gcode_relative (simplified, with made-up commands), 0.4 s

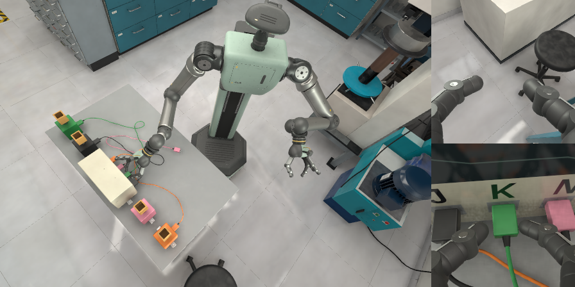R 567 -556 49, 54 -56 -63, -68 -73 7, 29, tips 0 -24 144, 23 98 133, 0 23 146, -23 95 136. L 556 265 257, 81 12 -57, 15 -99 1, 39, tips 0 29 145, 23 -98 133, 0 -27 146, -23 -102 129. Base. Camera 951 -244 1220, -46 10 -88, -6 99 14

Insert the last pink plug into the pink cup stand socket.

T1 G91 G1 X-20.8 Y19.7 Z6.5 A-0.3 B-0.7 C6.2 S37.3
T1 M100 (thumb) 0.0 -0.2 -0.1
T1 M100 (index) 0.0 2.3 -2.2
T1 M100 (middle) 0.0 1.3 0.2
T1 M100 (ring) 0.0 3.3 -2.9
T2 G91 G1 X0.0 Y-0.1 Z0.0 A0.0 B0.0 C0.0 S39.5
